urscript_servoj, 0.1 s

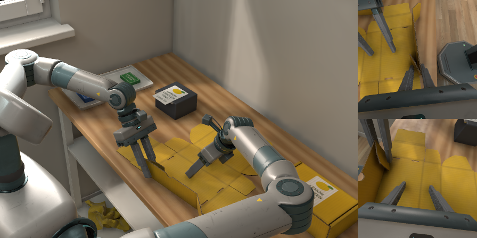R joints 93 27 -99 88 -71 56 -35, 660 -1 19, 0 50 -87, 100 -1 0, 80. L joints 91 46 -95 117 -80 58 -22, 532 90 25, 0 -50 -87, -100 0 0, 24. Torso joints 537. Base. Camera -234 -704 1034, 60 54 -59, 68 -73 3
servoj([1.6219, 0.4735, -1.7285, 1.5431, -1.2316, 0.9857, -0.6065]) # right
rq_move(95) # right
servoj([1.5867, 0.8013, -1.6540, 2.0428, -1.4026, 1.0153, -0.3923]) # left
rq_move(208) # left
set_torso([0.537])
set_base([0.000, 0.000, 0.0000])

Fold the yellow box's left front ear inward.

servoj([1.6106, 0.4674, -1.7380, 1.5420, -1.2433, 0.9766, -0.6054]) # right
rq_move(91) # right
servoj([1.5823, 0.7987, -1.6517, 2.0407, -1.4033, 1.0084, -0.3934]) # left
